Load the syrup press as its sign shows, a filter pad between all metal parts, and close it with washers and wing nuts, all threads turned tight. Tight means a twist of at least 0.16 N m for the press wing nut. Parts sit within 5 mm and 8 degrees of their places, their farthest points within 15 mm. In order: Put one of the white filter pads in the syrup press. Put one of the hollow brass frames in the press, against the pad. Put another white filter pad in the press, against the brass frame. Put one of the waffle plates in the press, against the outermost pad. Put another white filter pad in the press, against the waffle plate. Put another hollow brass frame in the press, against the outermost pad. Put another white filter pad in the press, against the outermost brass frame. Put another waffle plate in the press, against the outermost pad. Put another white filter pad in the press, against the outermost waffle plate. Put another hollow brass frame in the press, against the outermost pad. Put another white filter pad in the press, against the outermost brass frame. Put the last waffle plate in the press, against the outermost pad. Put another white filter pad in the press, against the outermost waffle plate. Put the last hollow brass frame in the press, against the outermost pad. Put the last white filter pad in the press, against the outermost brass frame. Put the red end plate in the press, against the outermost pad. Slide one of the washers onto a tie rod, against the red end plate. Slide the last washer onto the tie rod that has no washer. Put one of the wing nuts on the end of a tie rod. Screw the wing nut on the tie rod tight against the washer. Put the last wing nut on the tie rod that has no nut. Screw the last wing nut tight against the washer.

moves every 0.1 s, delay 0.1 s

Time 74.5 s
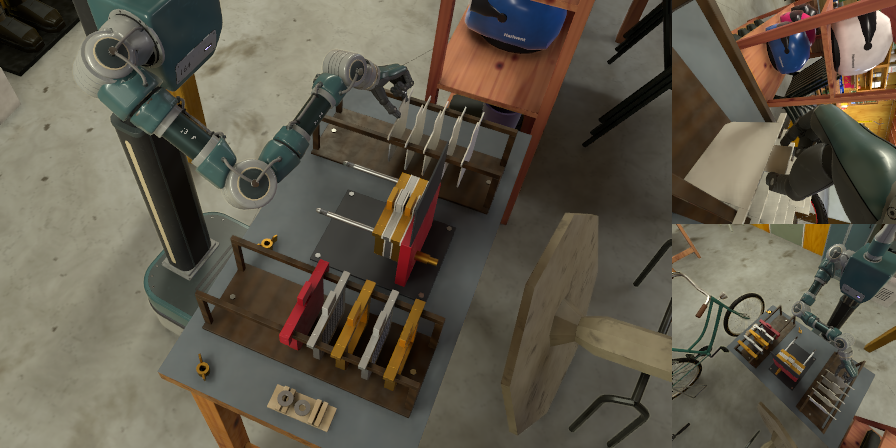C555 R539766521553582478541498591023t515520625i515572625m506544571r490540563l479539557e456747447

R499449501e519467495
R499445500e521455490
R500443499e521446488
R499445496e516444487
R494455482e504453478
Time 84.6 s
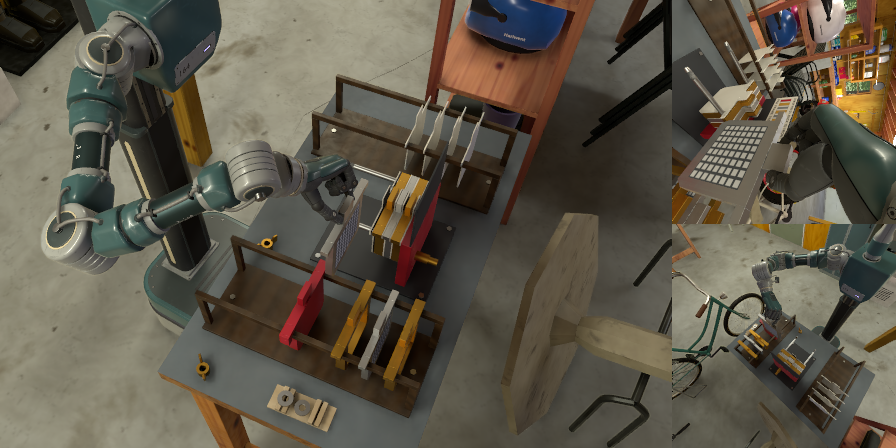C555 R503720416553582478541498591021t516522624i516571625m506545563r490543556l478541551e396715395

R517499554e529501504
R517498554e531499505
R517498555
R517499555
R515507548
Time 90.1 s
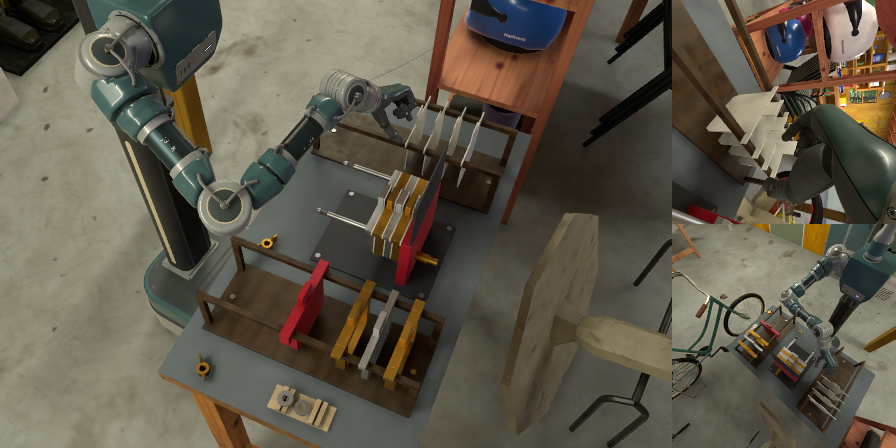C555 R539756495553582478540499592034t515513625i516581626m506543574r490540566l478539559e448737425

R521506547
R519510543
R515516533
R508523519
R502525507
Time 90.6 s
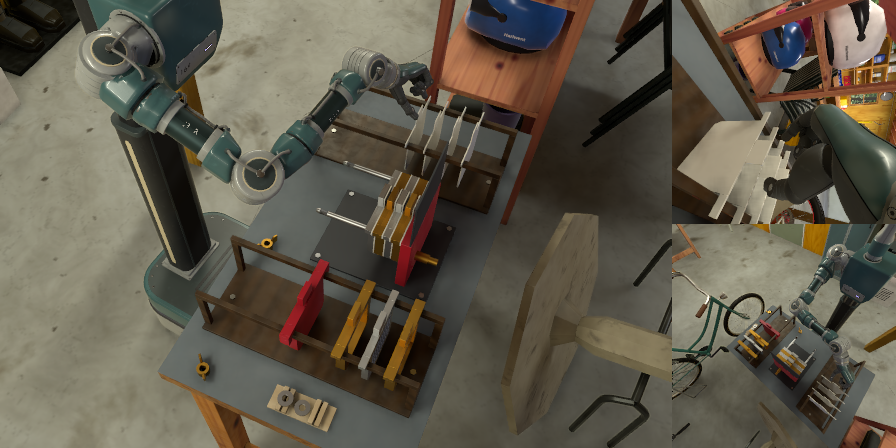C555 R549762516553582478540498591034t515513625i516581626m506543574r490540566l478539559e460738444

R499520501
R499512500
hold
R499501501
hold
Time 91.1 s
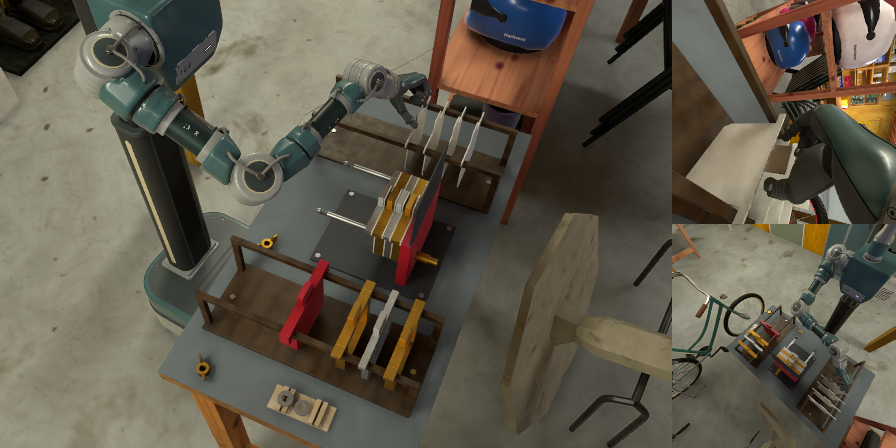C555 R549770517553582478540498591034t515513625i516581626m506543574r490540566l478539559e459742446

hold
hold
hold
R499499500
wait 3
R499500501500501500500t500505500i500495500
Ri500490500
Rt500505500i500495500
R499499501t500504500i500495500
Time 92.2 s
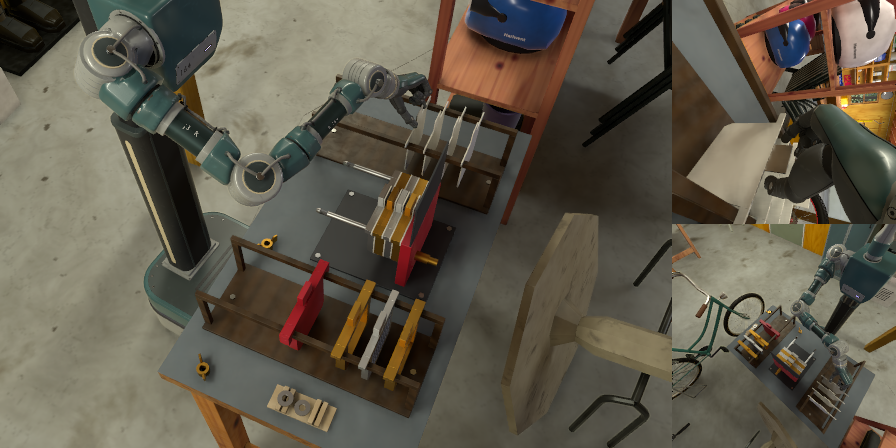C555 R549770517553582478541498591029t515516625i516576626m506543574r490540566l478539559e459742446

Rt500504500
Rt500501500
Rt500503499i500495499m500500499r500500499l501500499
Rm500500498r500500498l501501498
R499499501t500504499m500500497r500500497
R499493501
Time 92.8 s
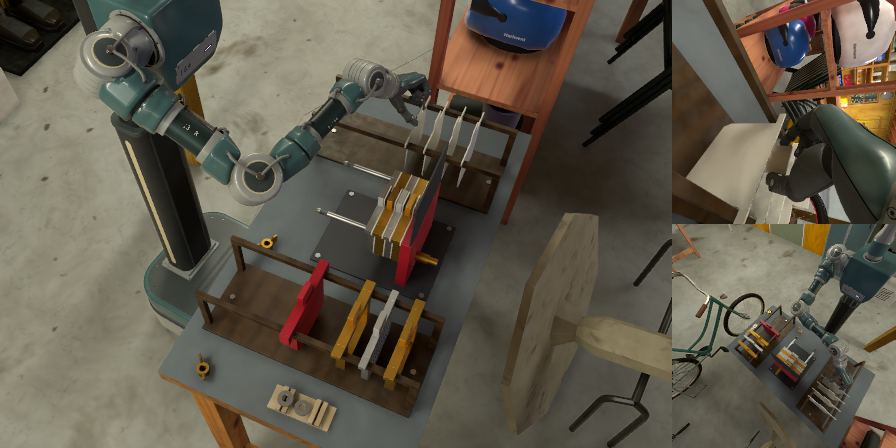C555 R549770517553582478541498591023t515519624i516571626m506543573r490540565l479539558e459742446

R499485501l500500499
R499471500t500503500m500500499r500501499
R499459500
R500449501e514469496
R500446501e516457492
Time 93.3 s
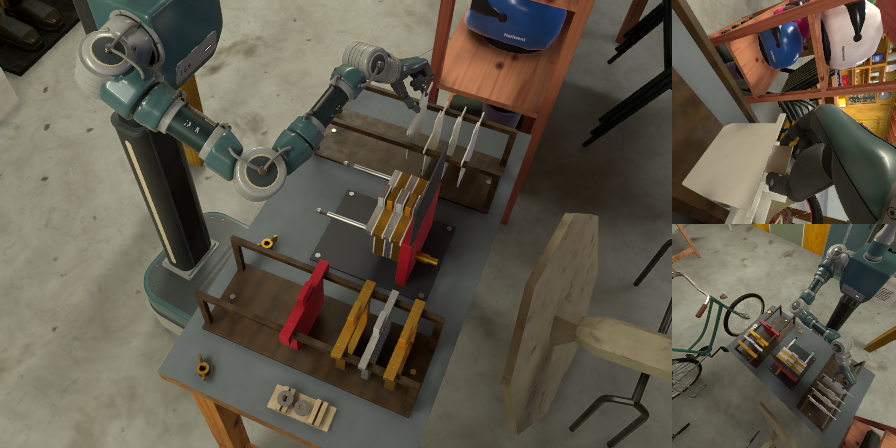C555 R549756517553582478541497591023t515519624i515571626m506543570r490541563l479540557e461737445

R499444501e515453492
R498444499e512451492
R496445495e507456491
R493450487e501464487
R485468472e491482477
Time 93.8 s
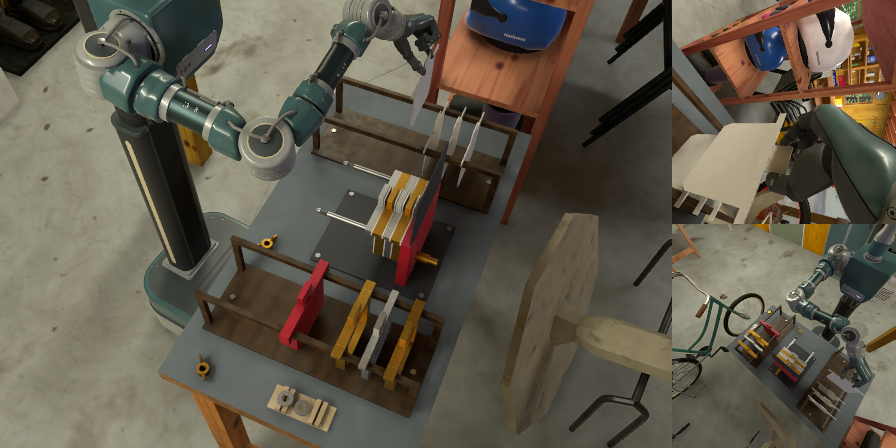C555 R548727515553582478541497591023t515519624i515571626m506543570r490541563l479540557e468714441

R477485459e479499464
R473496451
R472499451e469514462
R473500452e467515465
R473500453e465511467
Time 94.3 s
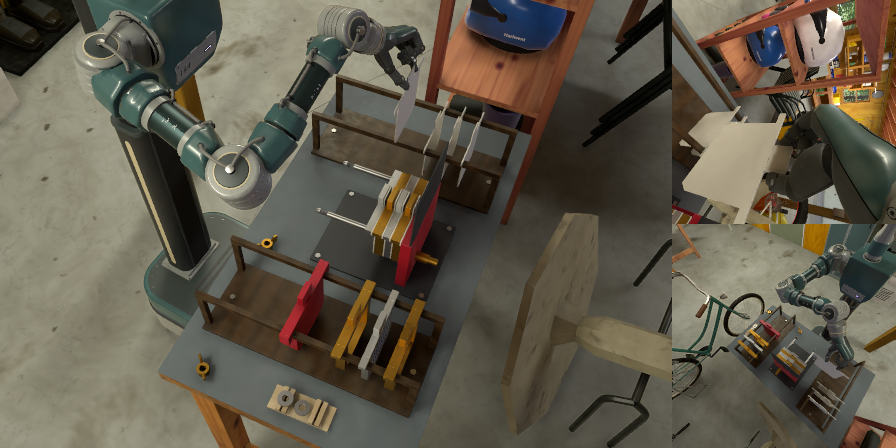C555 R536720493554582479541497591023t515519624i515571626m506543570r490541563l479540557e457712424

R474500452
R474501452499501501500
R474501452
R474504455
R479515464
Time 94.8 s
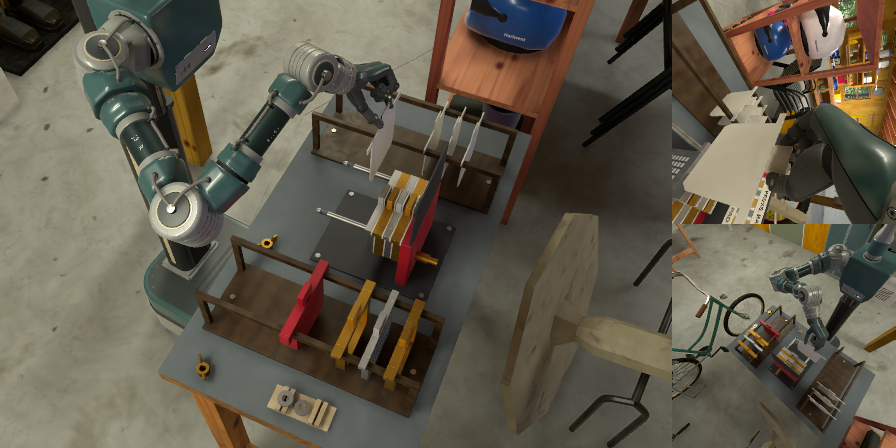C555 R521721467553582478541498591023t515519624i515571626m506543570r490541563l479540557e436716407

R486527475
R493527488
R498519498
R500510502500500500500
hold
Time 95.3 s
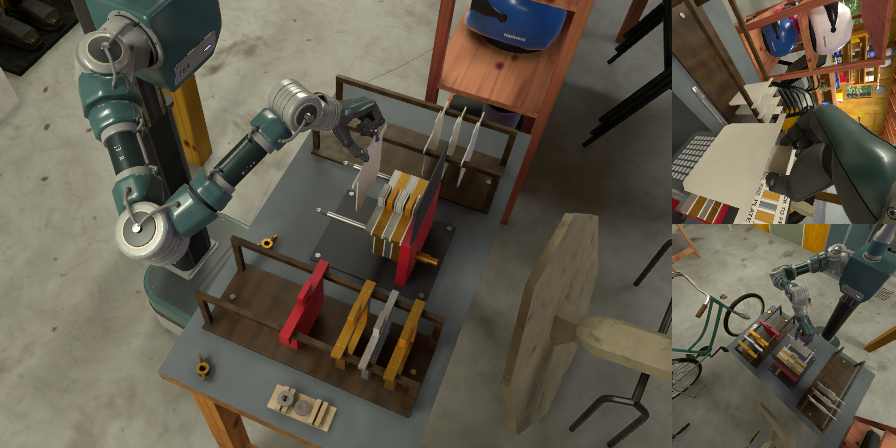C555 R516731457553582478541498591023t515519624i515571626m506543570r490541563l479540557e422722402

hold
hold
R500504503
R500509504
R501516503
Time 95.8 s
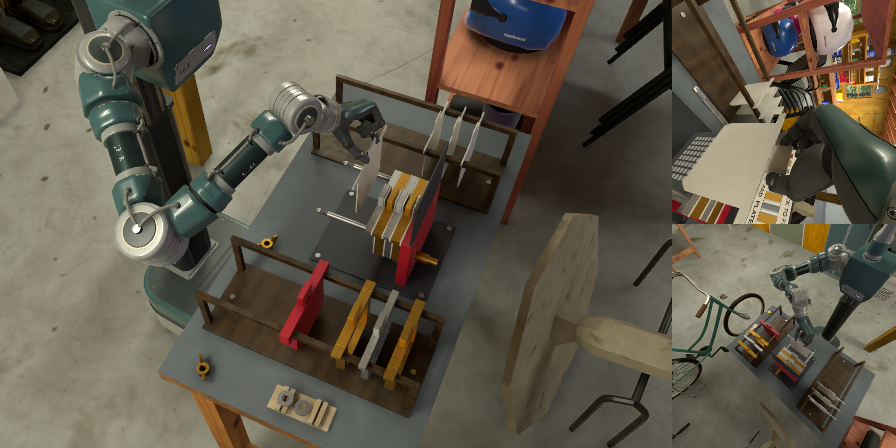C555 R516733457553582478541498591023t515519624i515571626m506543570r490541563l479540557e421723402

R501521501499501500500
R502529500
R503535500
R504539499
R505539498
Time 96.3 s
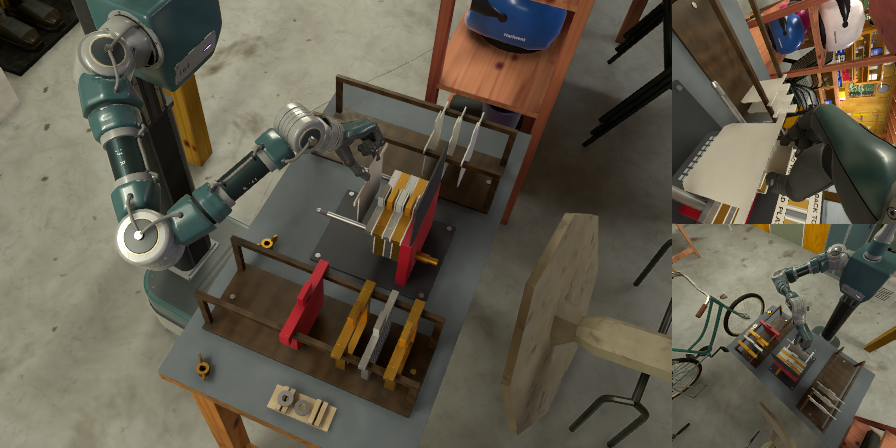C555 R518747457553582477542499591023t515519624i515571626m506543570r490541563l479540557e419729403

R505534499
R505526499
R505517499
R504512499
R502507501
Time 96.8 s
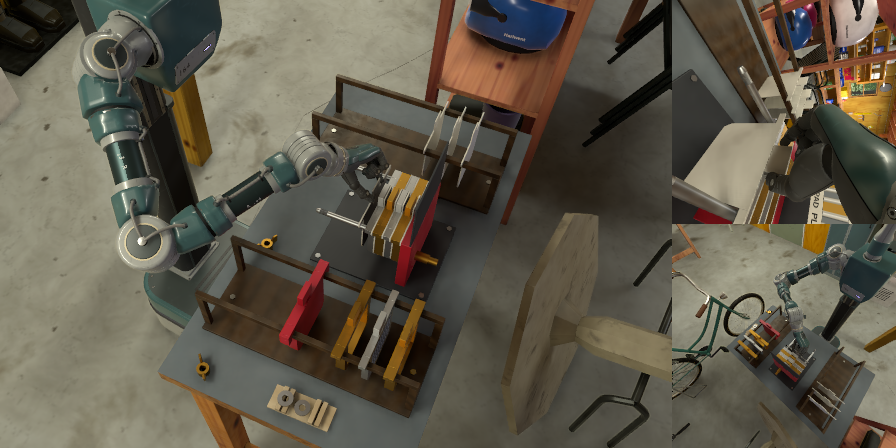C555 R520762455553582477542499591023t515519624i515571626m506543570r490541563l479540557e416736406

R500505502
R500503502
R500501501
hold
hold
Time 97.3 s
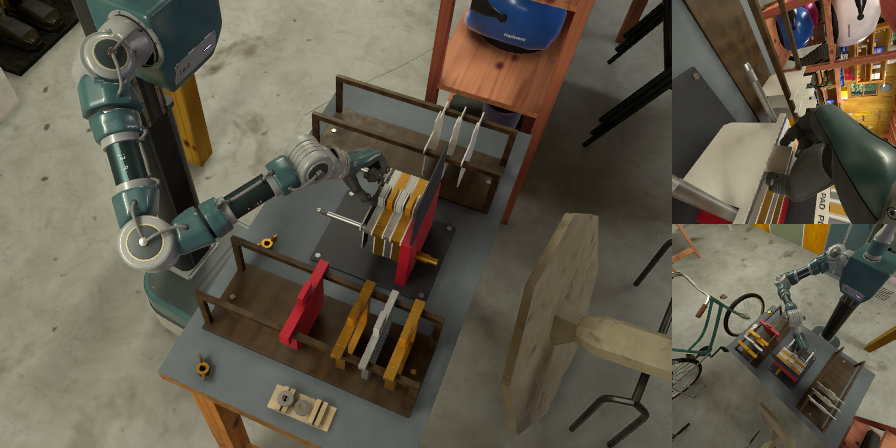C555 R521764455553582477542499591023t515519624i515571626m506543570r490541563l479540557e416737406

Rt500502500i500498500
Rt501500500i500499500
Rt500499500i500501500
Rt500498500i500502500
Rt500498500i500503500
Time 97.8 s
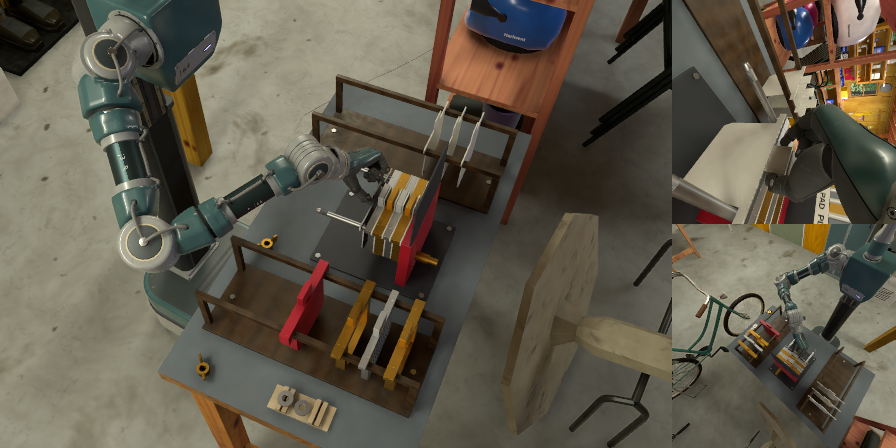C555 R521764455553582477542499591024t516518625i515572626m506543570r490541563l479540557e416737406

Rt500497500i500503500
Rt500494500i500507500m500500502r500500502l500500501
Rt500496500m500500503l500500502
Rm500500503
Rr500500502
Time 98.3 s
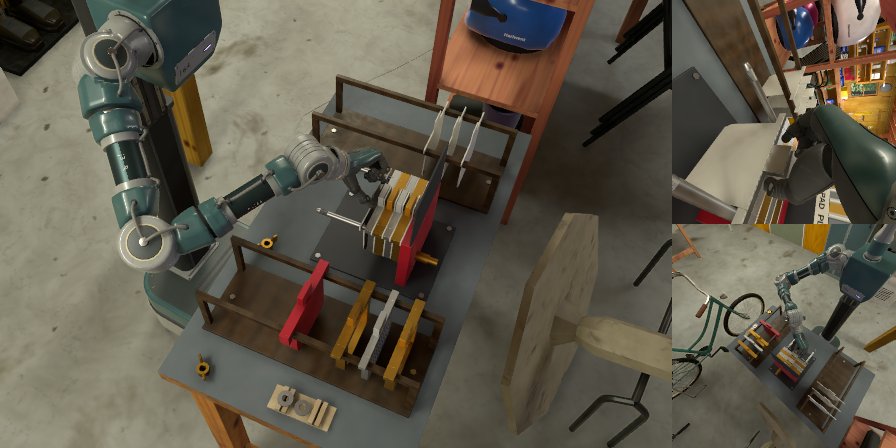C555 R521764455553582477542499591034t515513625i515580626m506543573r490541564l479540558e416737406

R498497502l500500501
R496491503m500500501r500499501
R491482503
R486471501
R485473487500499500500
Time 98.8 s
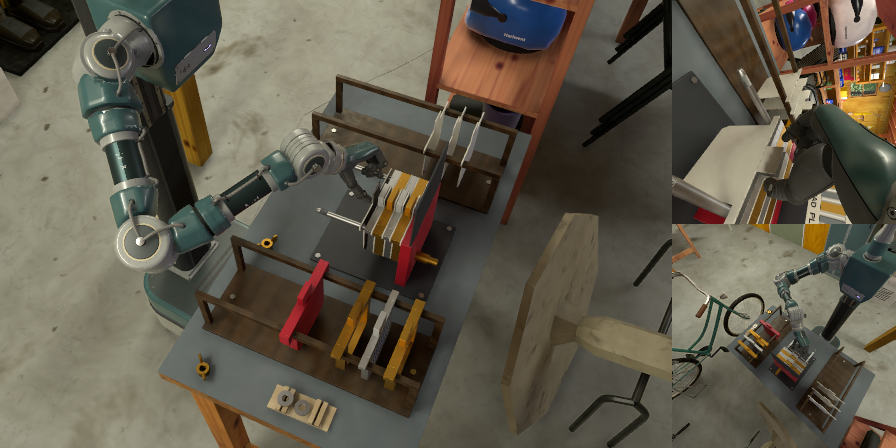C555 R518759456553582477542499591034t515513625i515580626m506543574r490540566l479540559e416736405

R488485467
R492498452
R494503447
R494504447
R494504447
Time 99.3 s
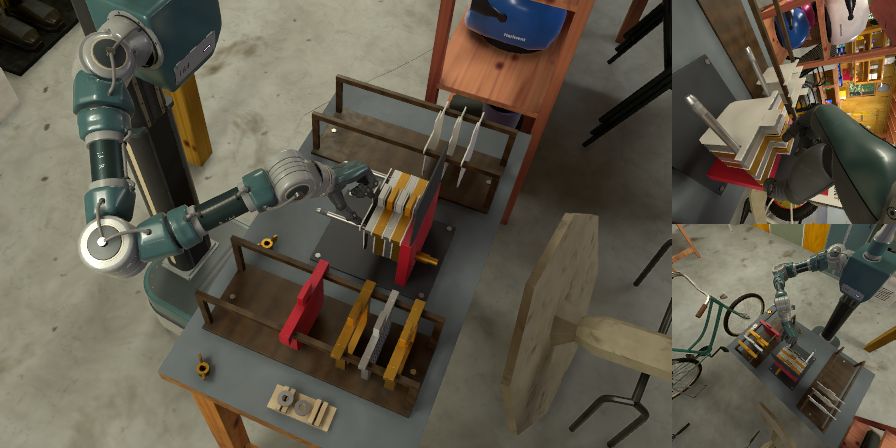C555 R513754435553582478541498591034t515513625i515580626m506543574r490540566l479540559e404729400

R494504448
R494504448
R493504447
R493504447
R494506449e496497499
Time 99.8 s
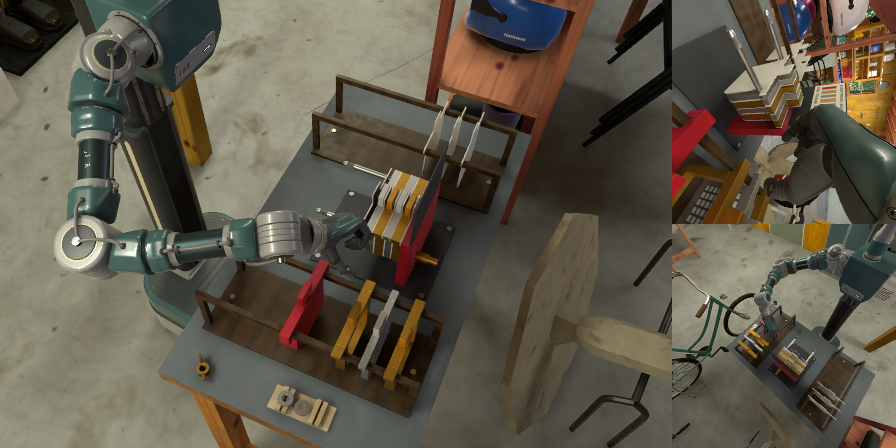C555 R509757407553582479541498591034t515513625i515580626m506543574r490540566l479540559e396727398

R495509453
R496515464499501500500
R497523480
R498525493
R499520499
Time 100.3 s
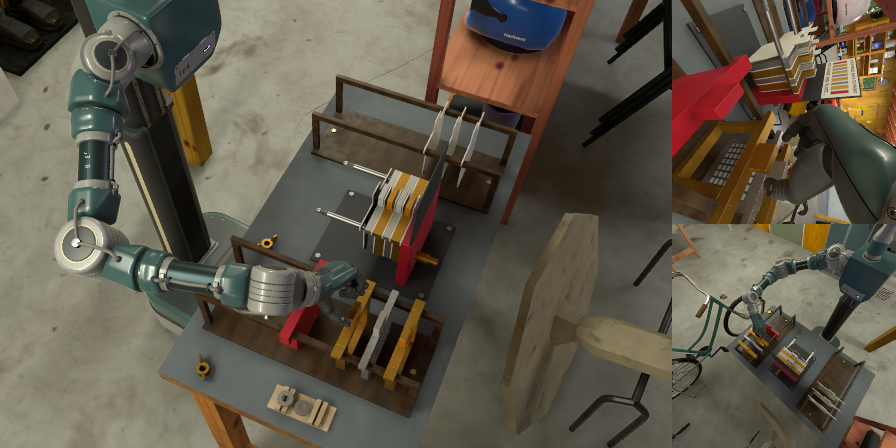C555 R506765388553582479541497591034t515513625i515580626m506543574r490540566l479540559e396728399

R499512501
R500505502
hold
hold
hold
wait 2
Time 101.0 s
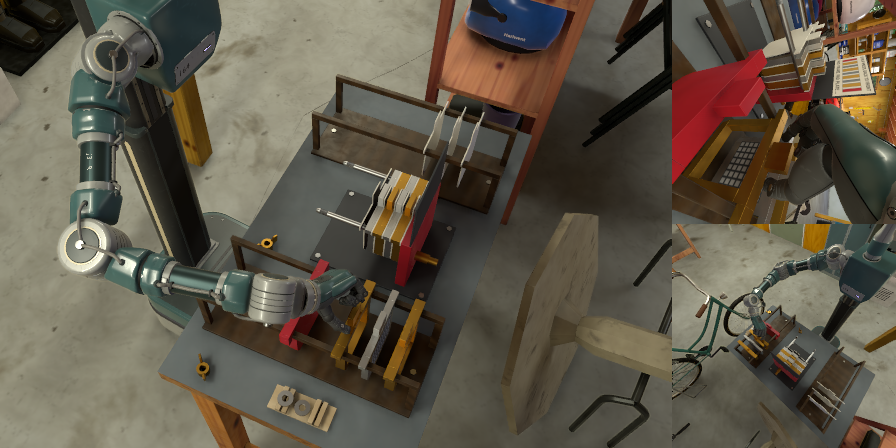C555 R506770388553582478541498591034t515513625i515580626m506543574r490540566l479540559e396730400

hold
R500499502
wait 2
R499499503t500506500i500495500
R499499504t500511500i500489500
Rt500512500i500488500
Rt500502499i500497499
Rt501508498i501493498m500500498r500500499l500500499
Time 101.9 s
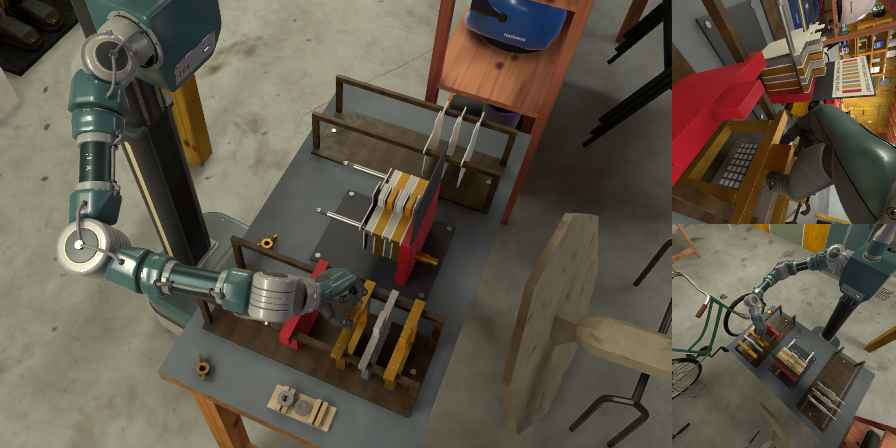C555 R506770388553582478541498591023t515520624i515572625m506543574r490540566l479540559e396730400

Rt501516496i502484496m500500497r500500497l500500497
Rt501522494i502479494m500500497l501500497
Rt501521495m500500497r500500497
R500497502t502523494i503479494m500500497r500500497l501501498
R500492502m500500497l500500498
R500485502m500500497r500500497l500500498
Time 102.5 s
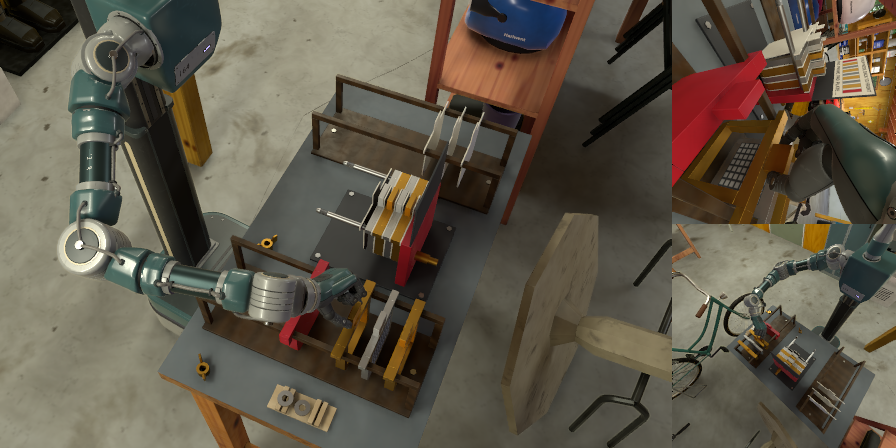C555 R506770388553582478541498591021t516521624i516570625m506543569r491540561l479540555e396730400

R499471501m500500497r500500497l500500498
R499458501
R499447502t500523494m500500497r499501498l500501498e503480493
R499444502e505480494
R499444502e507480495
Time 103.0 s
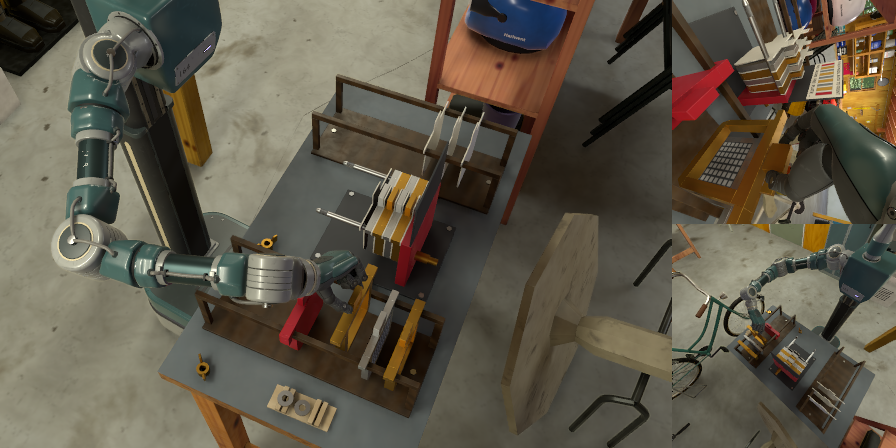C555 R506752388553582478541498591020t517521624i517570625m506543565r490540558l479541552e396725398

R500445502t500522494m500501499r500501499l500501499e509481496
R500445504e511480496
R500448508e511482497
R501460524m500501499r500502499e509487498
R502474541e504493499
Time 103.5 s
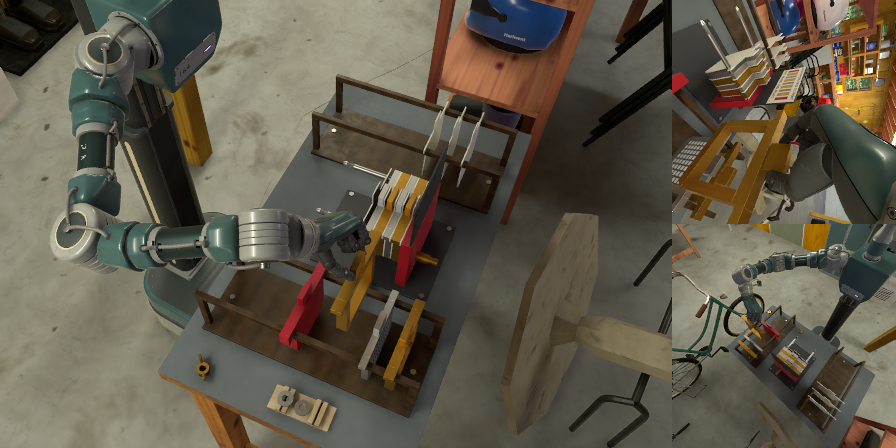C555 R506725390553582478541498591021t516521624i517570625m506544563r490541557l478542551e400714395

R503487552
R503494554
R503499555
R504499555501499500500
R504498555
